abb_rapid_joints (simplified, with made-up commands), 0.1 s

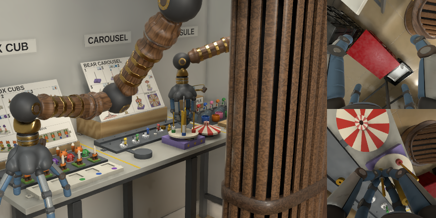R joints 53 75 -114 101 75 -72 -57, 598 -265 893, -9 3 -100, -33 94 6, 9, tips 0 -14 178, 15 0 179, 0 14 179, -14 -1 179. L joints -4 42 101 116 -42 -102 -23, 249 653 901, 0 0 -100, 0 -100 0, 195, tips 0 110 179, 110 0 179, 0 -110 179, -110 0 179. Torso joints 486. Base. Camera -886 1140 1487, 73 -63 -25, -65 -76 0
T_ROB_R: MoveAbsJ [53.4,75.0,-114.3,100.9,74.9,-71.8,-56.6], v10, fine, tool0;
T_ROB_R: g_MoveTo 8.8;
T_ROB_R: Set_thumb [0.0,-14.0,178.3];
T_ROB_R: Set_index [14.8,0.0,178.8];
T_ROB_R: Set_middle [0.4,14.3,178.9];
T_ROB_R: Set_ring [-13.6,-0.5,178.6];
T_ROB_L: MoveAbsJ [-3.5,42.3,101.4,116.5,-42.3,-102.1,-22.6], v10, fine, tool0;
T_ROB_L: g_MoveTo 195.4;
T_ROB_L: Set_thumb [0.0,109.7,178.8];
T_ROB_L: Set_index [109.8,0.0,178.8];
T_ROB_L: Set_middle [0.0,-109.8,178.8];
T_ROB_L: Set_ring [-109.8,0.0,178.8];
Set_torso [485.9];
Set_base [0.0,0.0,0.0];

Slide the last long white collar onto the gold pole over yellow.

T_ROB_R: MoveAbsJ [53.5,75.0,-114.3,101.0,74.7,-71.7,-56.4], v10, fine, tool0;
T_ROB_R: g_MoveTo 9.4;
T_ROB_R: Set_thumb [0.0,-15.1,178.4];
T_ROB_R: Set_index [15.5,0.0,178.5];
T_ROB_R: Set_middle [0.3,15.2,178.7];
T_ROB_R: Set_ring [-14.6,-0.5,178.7];
Set_base [-0.1,0.0,0.0];
